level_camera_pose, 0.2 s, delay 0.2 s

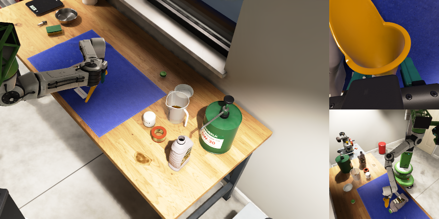R -287 1456 1384, -6 98 -21, 95 0 -30, 51. Camera 1496, 5 78 63, 100 -7 0
R428864596494598479595500470051

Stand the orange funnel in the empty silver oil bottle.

R434848589499599483593495464045
